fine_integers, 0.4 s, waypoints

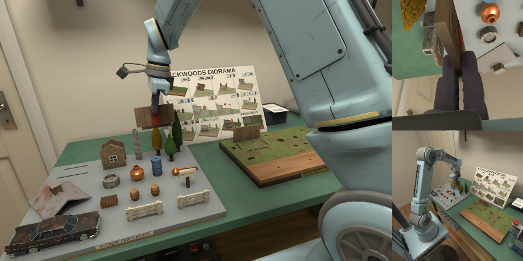R 549 195 201, 0 21 -98, -100 -2 0, 5. Base. Camera -37 245 370, 88 -26 -39, -29 -96 -3
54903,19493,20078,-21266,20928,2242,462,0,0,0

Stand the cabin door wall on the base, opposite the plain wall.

53256,4677,17779,-21365,20853,2254,220,1,1,0
